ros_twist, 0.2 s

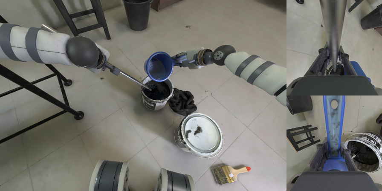R 699 -96 301, 48 55 -68, -58 -39 -72, 27. L 562 232 377, 58 23 -78, 78 -41 47, 20. Camera 243 10 744, 45 7 -89, 15 -99 0

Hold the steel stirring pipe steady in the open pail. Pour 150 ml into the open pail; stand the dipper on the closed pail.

right_twist: {linear: {x: 0.001, y: 0.008, z: -0.022}, angular: {x: 0.19, y: -0.27, z: -0.02}}
right_gripper: {position: 0.000}
left_twist: {linear: {x: 0.000, y: 0.000, z: 0.000}, angular: {x: 0.00, y: 0.00, z: 0.00}}
left_gripper: {position: 0.000}
